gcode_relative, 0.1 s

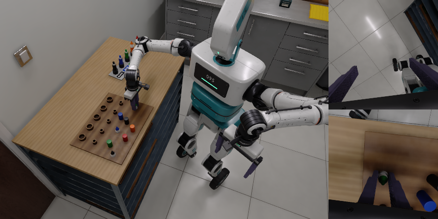R 368 -339 22, -1 0 -100, 92 40 -1, 24. L 388 327 308, 0 0 -100, 0 -100 0, 128. Base. Camera 865 448 1129, -43 -46 -78, -74 67 1

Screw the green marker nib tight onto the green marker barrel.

T1 G91 G1 X-2.5 Y-4.2 Z11.9 A0.0 B0.1 C2.0 S19.3
